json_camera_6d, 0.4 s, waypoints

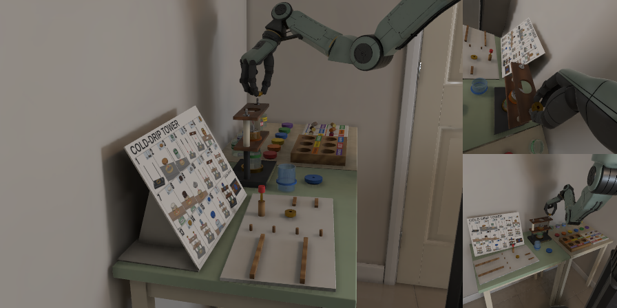R 89 -211 1513, 2 96 29, -81 18 -56, 21, tips 20 35 149, 31 75 150, 8 75 149, -14 52 67. Base. Camera 529, -1 -95 -30
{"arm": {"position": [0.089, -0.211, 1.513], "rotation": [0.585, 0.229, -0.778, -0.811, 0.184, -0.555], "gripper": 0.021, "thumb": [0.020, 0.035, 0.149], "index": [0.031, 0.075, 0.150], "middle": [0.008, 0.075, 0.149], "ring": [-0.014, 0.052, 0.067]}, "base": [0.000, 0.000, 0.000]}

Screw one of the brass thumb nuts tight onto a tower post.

{"arm": {"position": [0.088, -0.211, 1.516], "rotation": [0.585, 0.238, -0.776, -0.811, 0.185, -0.555], "gripper": 0.006, "thumb": [0.021, 0.045, 0.146], "index": [0.030, 0.070, 0.149], "middle": [0.008, 0.070, 0.148], "ring": [-0.014, 0.052, 0.067]}, "base": [0.000, 0.000, 0.000]}
